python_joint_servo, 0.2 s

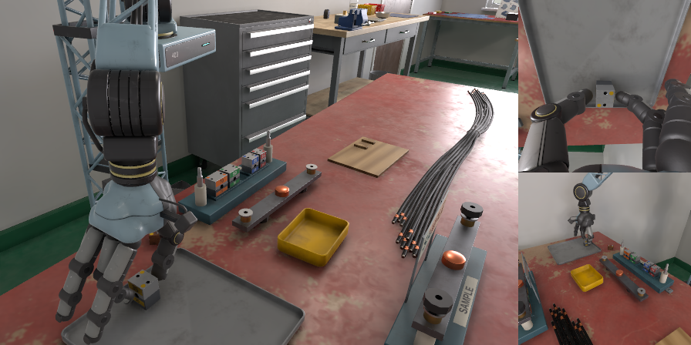R joints 56 62 -5 68 2 48 45, 500 -735 46, -1 -6 -100, -25 -97 6, 40, tips 0 -33 175, 30 107 170, 0 30 178, -30 108 170. Torso joints 491. Camera 812 -1107 477, -29 84 -47, 94 34 3
arm.servo_j([0.971, 1.076, -0.085, 1.180, 0.041, 0.842, 0.785])
arm.gripper.move(0.040)
arm.move_thumb(0.000, -0.033, 0.175)
arm.move_index(0.030, 0.107, 0.170)
arm.move_middle(0.000, 0.030, 0.178)
arm.move_ring(-0.030, 0.108, 0.170)
torso.move(0.491)

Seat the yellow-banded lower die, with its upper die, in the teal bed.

arm.move_thumb(0.000, -0.033, 0.176)
arm.move_index(0.030, 0.122, 0.159)
arm.move_middle(0.000, 0.031, 0.178)
arm.move_ring(-0.030, 0.122, 0.159)
